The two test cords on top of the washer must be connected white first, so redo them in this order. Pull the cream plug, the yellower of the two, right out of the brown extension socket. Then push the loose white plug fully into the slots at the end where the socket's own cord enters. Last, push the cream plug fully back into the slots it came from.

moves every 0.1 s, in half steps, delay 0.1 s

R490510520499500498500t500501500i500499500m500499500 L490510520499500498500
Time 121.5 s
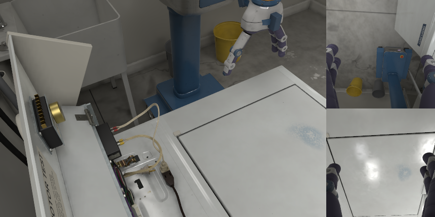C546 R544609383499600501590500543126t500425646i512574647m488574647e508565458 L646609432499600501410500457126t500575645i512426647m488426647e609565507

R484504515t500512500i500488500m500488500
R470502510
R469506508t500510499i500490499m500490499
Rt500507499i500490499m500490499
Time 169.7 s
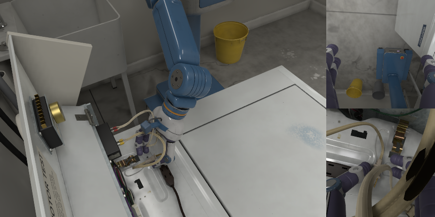C546 R478654348454586478436484575031t500475646i512523646m488523647e487583443 L645609432501600500410500457126t500575645i512426647m488426647e608562509

Rt500506500i500495500m500494500
hold
Rt500506500m500494500
Rt500506500i500495500m500494500
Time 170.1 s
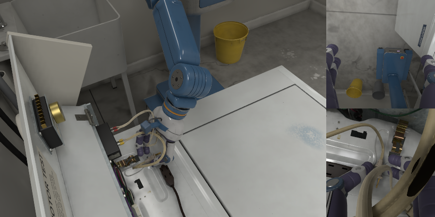C546 R478654348453586478436484575022t500480646i512519646m488518647e487583442 L645609432501600500410500457126t500575645i512426647m488426647e608562509

Rt500506500i500495500m500494500
Rt500506499i500495500m500494499
Rt500501499i500495500m500499499
Ri500495500
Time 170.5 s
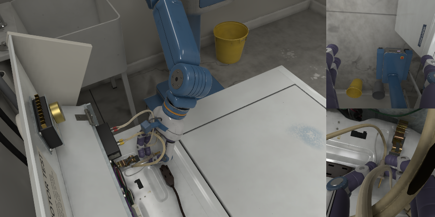C546 R478654348453586478436484575012t500485646i512514647m488514647e487583442 L645609432501600500410500457126t500575645i512426647m488426647e608562509

Ri500495500
Ri500495500
Ri500495500
Ri500495500
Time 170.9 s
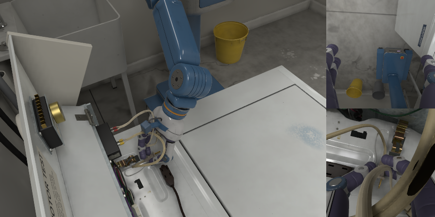C546 R477654348453586478436484575010t500484645i512508647m488515647e487583442 L645609432501600500410500457126t500575645i512426647m488426647e608562509

Rt500504499i500498499m500497499
Rt500508497i500496497m500493498
Rt500512495i500494496m500490496
Rt500510496
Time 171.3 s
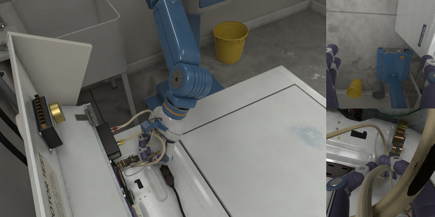C546 R477654348453586478436484575005t500487645i512504645m488515647e487583442 L645609432501600500410500457126t500575645i512426647m488426647e608562509

Rm500489496
Rm500488496
hold
hold
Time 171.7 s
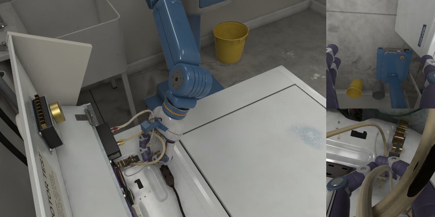C546 R477654348453586478436484575002t500488644i512500643m488515647e487583442 L645609432501600500410500457126t500575645i512426647m488426647e608562509

Rt500504499m500494498
Rt500499500i500501500m500500499
Rt500498500i500502500m500502500
Rt500496500i500505501m500504500
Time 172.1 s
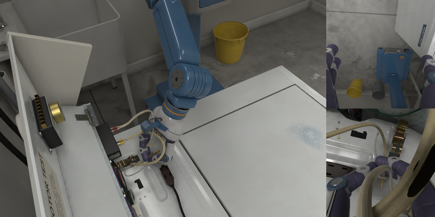C546 R477654348453586478436484575004t500487644i512500643m488516647e487583442 L645609432501600500410500457126t500575645i512426647m488426647e608562509

Rt500493500i500514502m500506500
Rt500493501i500515503m500504500
Rt500496501i500513503m500501500
Rt500498501i500508502
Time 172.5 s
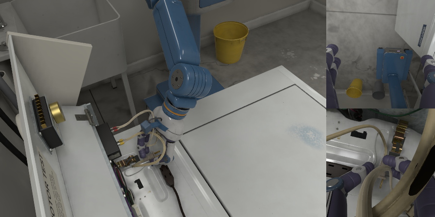C546 R477654348453586478436484575020t500480645i512513645m488521647e487583442 L645609432501600500410500457126t500575645i512426647m488426647e608562509

R494506519
R496512521504500502500
R497512520t500505500i500495500m500494500
Ri500495500
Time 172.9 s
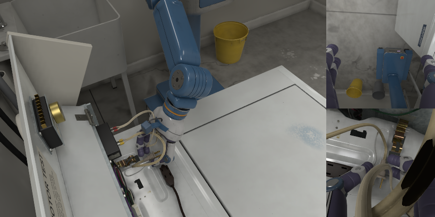C546 R478654349453586479436483575023t500480645i512519647m488520647e488583442 L645609432501600500410500457126t500575645i512426647m488426647e608562509

Rt500505500i500495500m500494500
R493510520t500505500i500495500m500494499
Rt500505500i500495500m500493499
Rt500501500i500495500m500498499
